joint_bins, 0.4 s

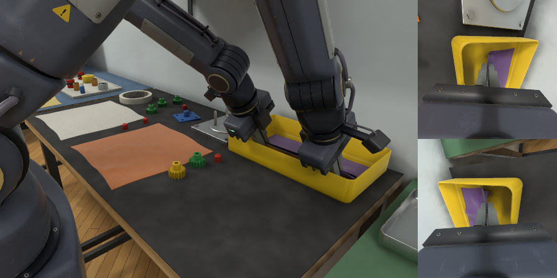R joints 8 40 -11 99 -43 5 -65, 592 -329 847, 55 -3 -83, -83 5 -55, 3. L joints -37 72 1 68 -61 38 -13, 602 -149 846, 55 -3 -84, 84 -5 55, 3. Torso joints 497. Base. Camera 60 -515 1144, 64 65 -41, 71 -71 -1

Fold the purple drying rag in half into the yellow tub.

129 128 129 128 128 128 127 35 127 128 126 130 126 125 131 35 128 128 128 128
